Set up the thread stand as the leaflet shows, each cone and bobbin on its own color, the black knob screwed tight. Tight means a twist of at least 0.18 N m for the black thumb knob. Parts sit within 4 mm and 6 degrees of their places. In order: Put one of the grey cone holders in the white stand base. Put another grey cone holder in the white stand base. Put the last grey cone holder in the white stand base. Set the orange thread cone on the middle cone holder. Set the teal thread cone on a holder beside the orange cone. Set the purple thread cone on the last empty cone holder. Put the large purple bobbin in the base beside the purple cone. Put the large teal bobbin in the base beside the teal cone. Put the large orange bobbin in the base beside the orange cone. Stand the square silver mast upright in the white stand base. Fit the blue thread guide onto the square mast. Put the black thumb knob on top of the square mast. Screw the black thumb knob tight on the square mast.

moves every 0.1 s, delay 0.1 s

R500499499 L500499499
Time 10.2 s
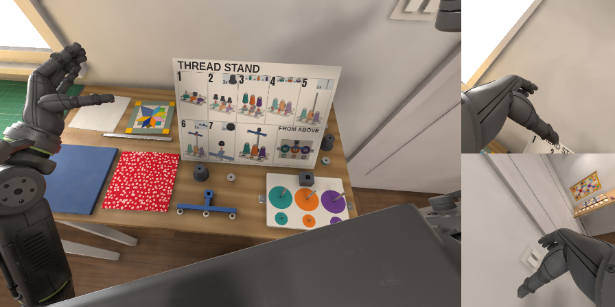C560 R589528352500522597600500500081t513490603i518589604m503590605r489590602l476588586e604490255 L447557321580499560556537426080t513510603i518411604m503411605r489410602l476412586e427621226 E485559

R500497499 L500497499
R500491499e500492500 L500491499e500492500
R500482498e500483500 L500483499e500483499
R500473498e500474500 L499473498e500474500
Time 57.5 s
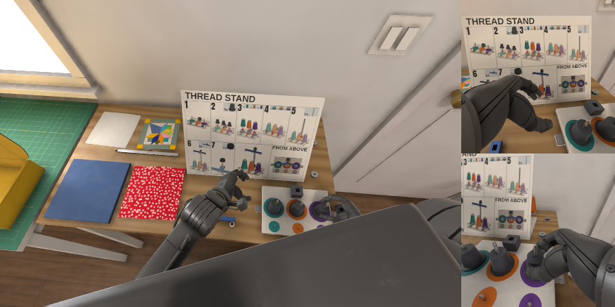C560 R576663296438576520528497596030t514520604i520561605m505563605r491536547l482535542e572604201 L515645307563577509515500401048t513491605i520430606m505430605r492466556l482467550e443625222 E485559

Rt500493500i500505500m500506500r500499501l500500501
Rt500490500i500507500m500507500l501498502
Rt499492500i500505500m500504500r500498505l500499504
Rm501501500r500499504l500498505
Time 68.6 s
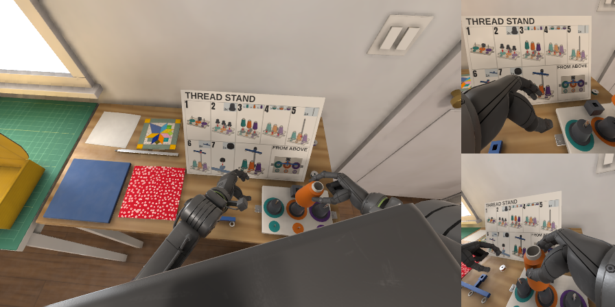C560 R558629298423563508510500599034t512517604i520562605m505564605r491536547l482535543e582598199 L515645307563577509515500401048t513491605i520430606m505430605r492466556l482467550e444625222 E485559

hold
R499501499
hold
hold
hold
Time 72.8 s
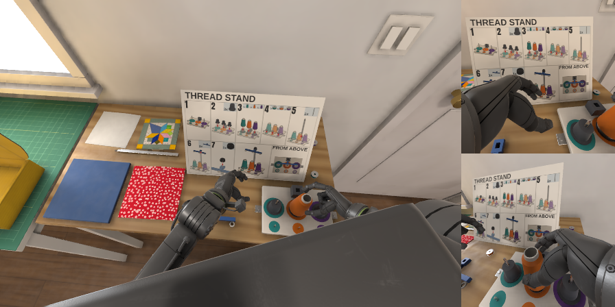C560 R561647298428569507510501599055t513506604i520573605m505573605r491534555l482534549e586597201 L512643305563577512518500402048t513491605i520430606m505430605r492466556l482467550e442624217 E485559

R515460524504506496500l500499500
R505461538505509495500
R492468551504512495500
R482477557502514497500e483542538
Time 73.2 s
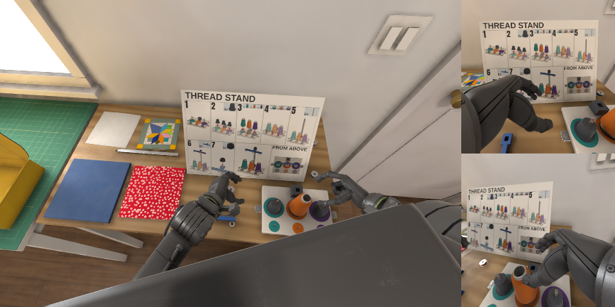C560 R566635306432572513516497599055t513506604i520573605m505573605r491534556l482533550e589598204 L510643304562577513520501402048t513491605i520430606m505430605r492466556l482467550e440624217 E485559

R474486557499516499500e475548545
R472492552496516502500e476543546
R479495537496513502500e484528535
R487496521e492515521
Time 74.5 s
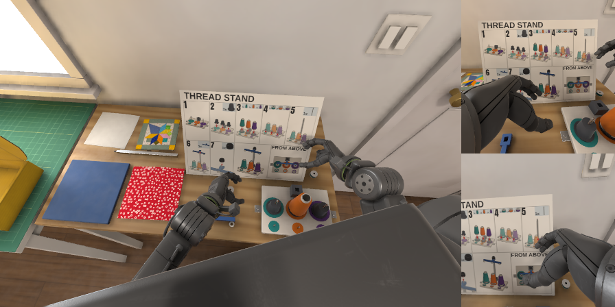C560 R557631326435572525536500593055t513506604i520573605m505573605r491534556l482533550e582613219 L510643304562577513520501402048t513491605i520430606m505430605r492466556l482467550e440624216 E485559

B498512464
B497514456
B497516449
B497517442
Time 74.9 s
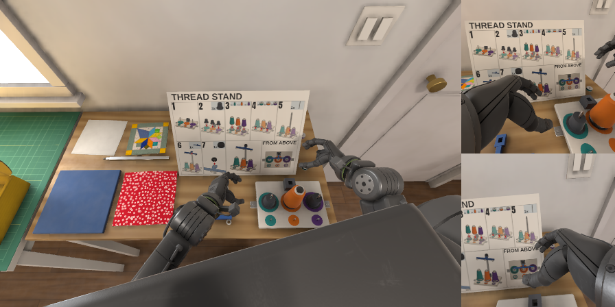C560 R557631326435572525536500593055t513506604i520573605m505573605r491534556l482533550e582613219 L509643304562577513520501402048t513491605i520430606m505430605r492466556l482467550e440624217 E485559

B497519436
B497522431
B497524426
B496525421
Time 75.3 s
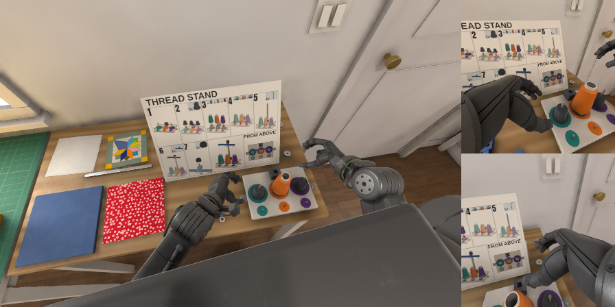C560 R557631326435572525536500593055t513506604i520573605m505573605r491534556l482533550e580613217 L509643304562577513520501402048t513491605i520430606m505430605r492466556l482467550e439624218 E485559

B496525417
B496526415
B497527413
B496528412
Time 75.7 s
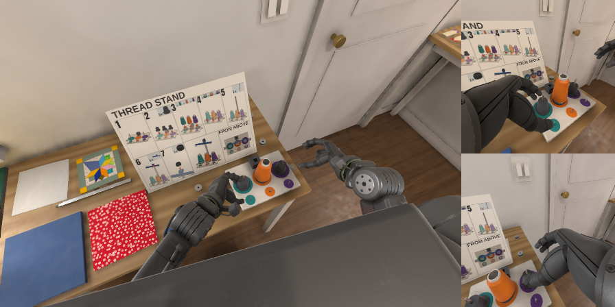C560 R557631326435572525536500593055t513506604i520573605m505573605r491534556l482533550e581613217 L510643304562577513520501402048t513491605i520430606m505430605r492466556l482467550e439624218 E485559

B496528412
B496527412
B496527413
B496526415
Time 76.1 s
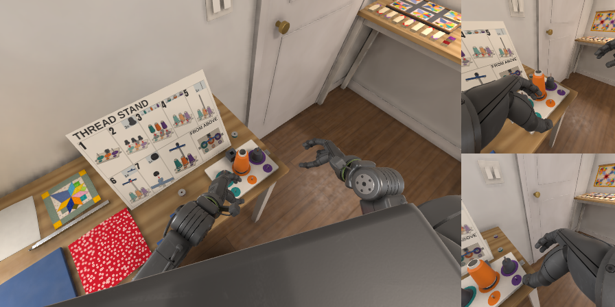C560 R557631326435572525536500593055t513506604i520573605m505573605r491534556l482533550e582613220 L510643304562577513520501402048t513491605i520430606m505430605r492466556l482467550e441624217 E485559

B497525418
B497524422
B496523426
B496522431
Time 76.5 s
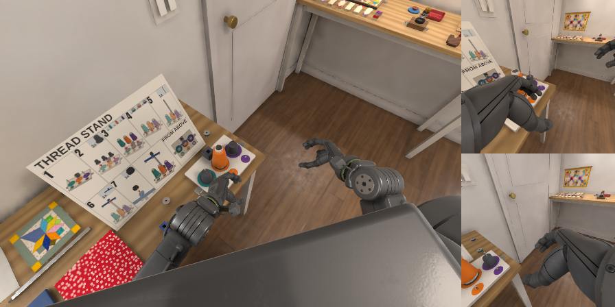C560 R557631326435572525536500593055t513506604i520573605m505573605r491534556l482533550e581613217 L510643304562577513520501402048t513491605i520430606m505430605r492466556l482467550e439624218 E485559

B497520437
B497518444
B498515450
B498513457
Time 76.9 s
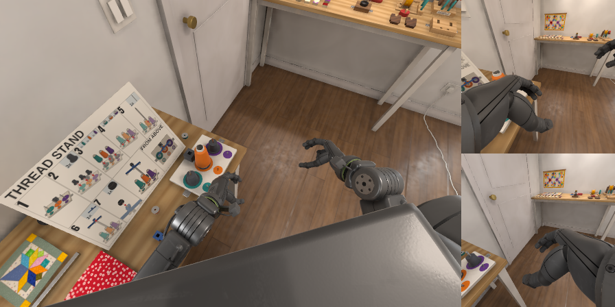C560 R557631326435572525536500593055t513506604i520573605m505573605r491534556l482533550e582613218 L510643304562577513520501402048t513491605i520430606m505430605r492466556l482467550e440624218 E485559

B498510465
B498508473
B499506482
B499503490
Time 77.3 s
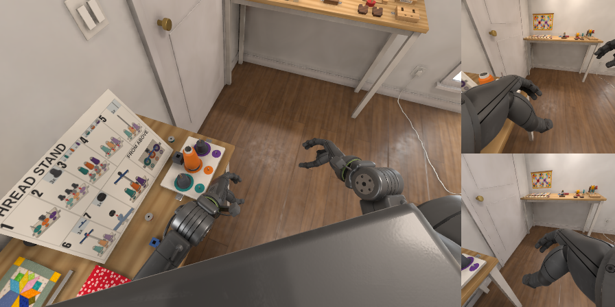C560 R557631326435572525536500593055t513506604i520573605m505573605r491534556l482533550e583613220 L510643304562577513520501402048t513491605i520430606m505430605r492466556l482467550e441624217 E485559

hold
hold
hold
E508499
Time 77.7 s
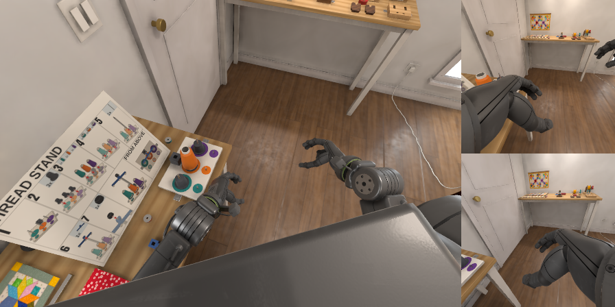C560 R557631326435572525536500593055t513506604i520573605m505573605r491534556l482533550e582613220 L510643304562577513520501402048t513491605i520430606m505430605r492466556l482467550e440624217 E485559

E532497
E565494
E597492
E615490
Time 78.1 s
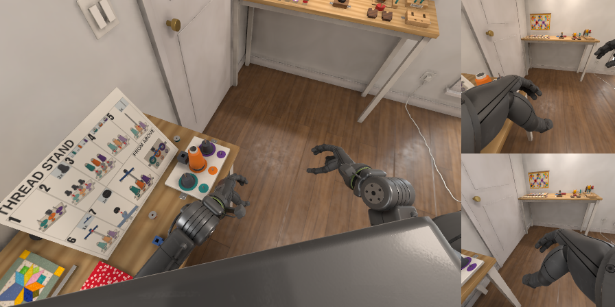C559 R570631317440572534549500587055t513506604i520573605m505573605r491534556l482533550e580613208 L520643302564577504505501400048t513491605i520430606m505430605r492466556l482467550e439624226 E494558

E614490
E593492
E559495
hold
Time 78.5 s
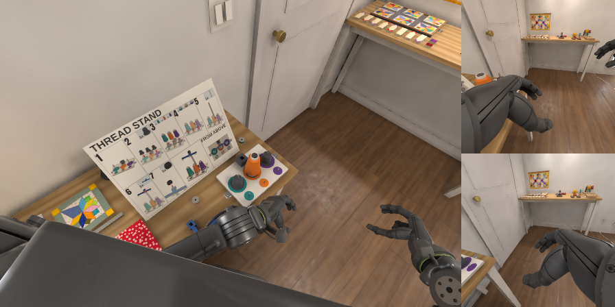C557 R600632280460572556582500558055t513506604i520573605m505573605r491534556l482533550e562614177 L548644288559577476462501408048t513491605i520430606m505430605r492466556l482467550e443625254 E519556

hold
hold
hold
hold
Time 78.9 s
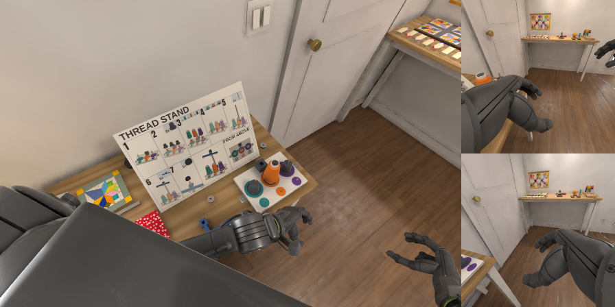C556 R603632273464572559585500552055t513506604i520573605m505573605r491534556l482533550e558614173 L552644285557577472456501410048t513491605i520430606m505430605r492466556l482467550e444625258 E523556

hold
L491502509504503501500t500504500i500496500m500496501
L482504519509506502500t500506500i500494500m500494501
L471505533514509503500
L463503543518511504500m500497500
L458498551519513505500
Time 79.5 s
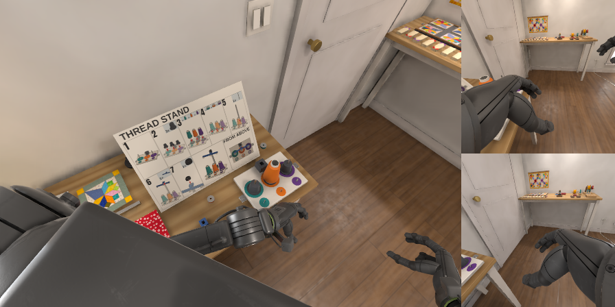C556 R603632273464572559585500552055t513506604i520573605m505573605r491534556l482533550e558614174 L547645290554581476451507413059t513496605i520425606m505425606r492466556l482467550e437623266 E523556

L455492555520514506500
L455485556519514506500
L455480556518514507500e455455558
L456475555516513507500
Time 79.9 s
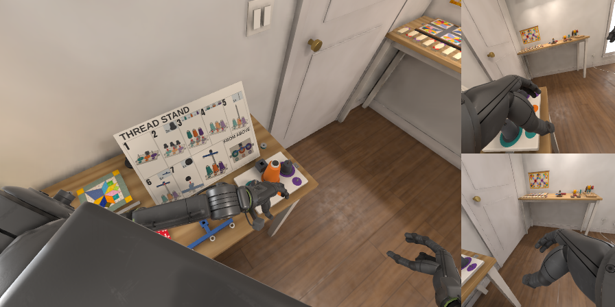C556 R603632273464572559585500552055t513506604i520573605m505573605r491534556l482533550e559614173 L534643307546588486438521424060t513497605i520425606m505424606r492466556l482467550e423613282 E523556

L456471555515512507500
L458467554514511506500
L459464553513511506500
L460461552513511506500
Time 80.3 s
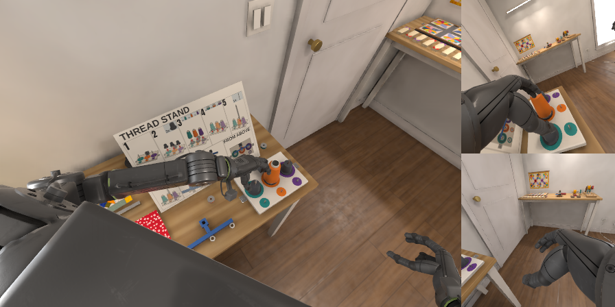C556 R603632273464572559585500552055t513506604i520573605m505573605r491534556l482533550e559614173 L520635324539592495427527437060t513497605i520424606m505424606r492466556l482467550e412597296 E523556

L460460552512510506500
L461458551511510506500
L462457551510509506500
L463455550510509506500
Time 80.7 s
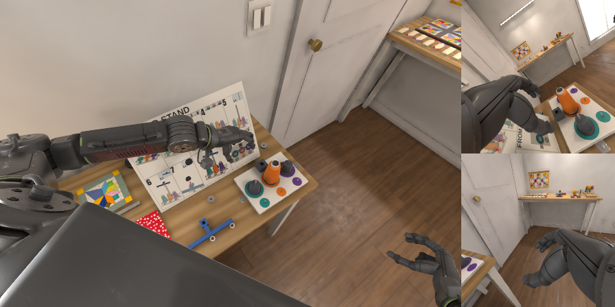C556 R603632273464572559585500552055t513506604i520573605m505573605r491534556l482533550e559614173 L510625338533594502420529448060t513497605i520424606m505424606r492466556l482467550e406583302 E523556

L463455549510509506500
L462455548510510506500
L461457548510510506500
L459459548510510507500
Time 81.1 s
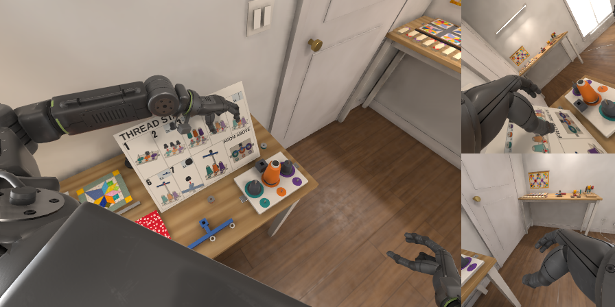C556 R603632273464572559585500552055t513506604i520573605m505573605r491534556l482533550e559614173 L498612353527596509413528459060t513497605i520424606m505424606r492466556l482467550e401569305 E523556

L457462548510511507500
L454467548511511508500
L451473547511512509500
L449484543511512509500
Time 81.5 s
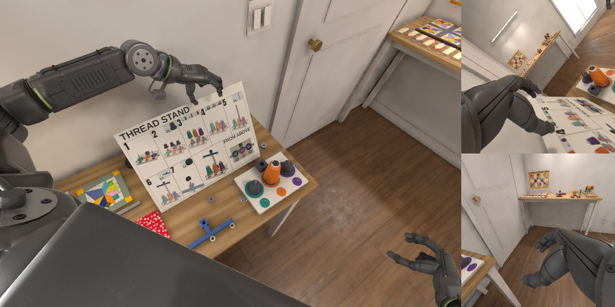C556 R604632273464572559585500552055t513506604i520573605m505573605r491534556l482533550e559614173 L483599371521596517407525473060t513497605i520424606m505424606r492466556l482467550e401564306 E523556

L449497536511512510500
L450515526510511510500
L453530516509510510500
L457546506507508510500
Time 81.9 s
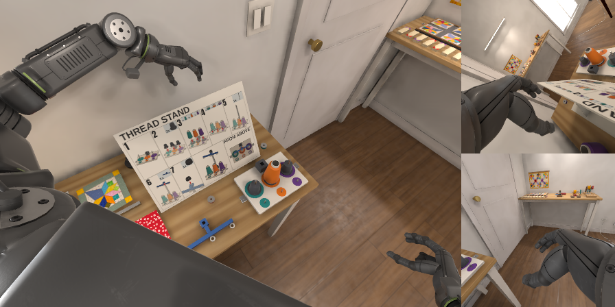C556 R604632273464572559585500552055t513506604i520573605m505573605r491534556l482533550e559614173 L468599382514596525402518487060t513497605i520424606m505424606r492466556l482467550e402564306 E523556

L462557497505507509500
L466564491504505508500
L468567487503505508500e493507489
L470566486503504508500
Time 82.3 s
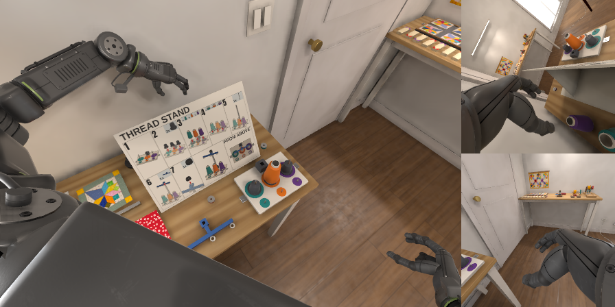C556 R604632273464572559585500552055t513506604i520573605m505573605r491534556l482533550e559614173 L457613383508595529401510495060t513497605i520424606m505424606r492466556l482467550e400566304 E523556

L471564486503504507500
L475556487503504506500
L480547489502503505500
L487532492502502504500
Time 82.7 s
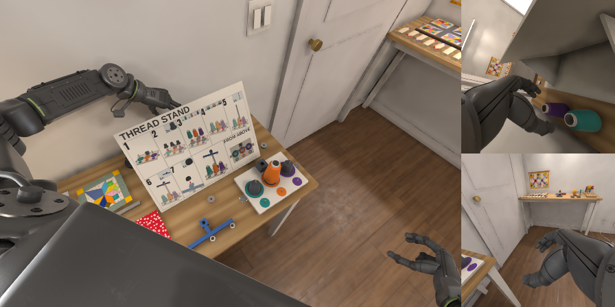C556 R604631273464572559585500552055t513506604i520573605m505573605r491534556l482533550e559614173 L447635379503595532400503500060t513497605i520424606m505424606r492466556l482467550e399570301 E523556

L492519495
L497509497
hold
hold
